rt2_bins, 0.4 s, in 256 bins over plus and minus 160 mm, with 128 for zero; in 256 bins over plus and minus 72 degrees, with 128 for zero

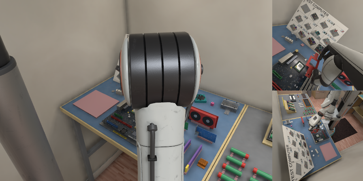R 445 476 100, -4 8 -100, 91 42 0, 28, tips 23 33 156, 23 100 157, 9 64 89, -15 61 79, -31 60 72. Base. Camera -50 -97 667, 49 67 -56, 79 -61 -4

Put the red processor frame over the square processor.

0 101 150 96 128 128 111 231 128 128 128 128 128 128 128 128 128 128 128 128 128 128 128 128 128 128
